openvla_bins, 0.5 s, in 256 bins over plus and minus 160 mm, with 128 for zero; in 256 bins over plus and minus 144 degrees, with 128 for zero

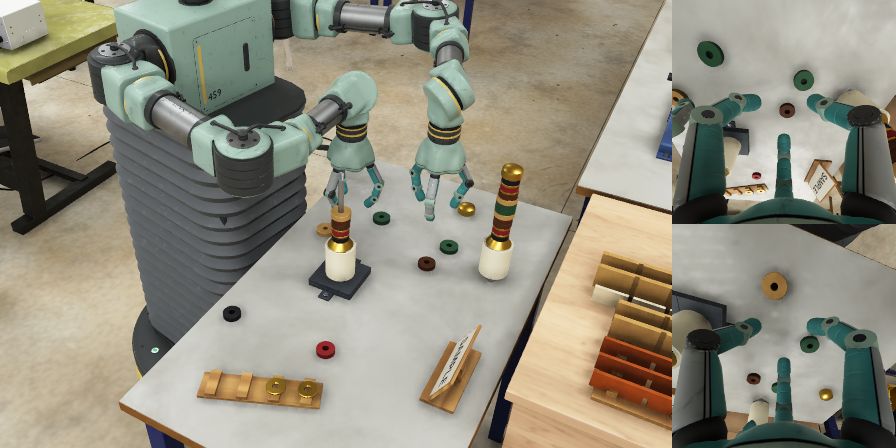R 28 -52 1390, -1 79 61, 67 -45 60, 59, tips 0 -38 146, 33 19 146, -33 19 146. L 196 -40 1329, -1 80 60, 99 -9 14, 60, tips 0 38 147, 32 -19 146, -33 -19 146. Base. Camera 888, 1 -79 -61

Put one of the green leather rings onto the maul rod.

173 142 168 128 127 127 106 128 128 128 128 128 128 128 128 128 172 124 178 128 128 128 107 128 128 128 128 128 128 128 128 128 128 128 128
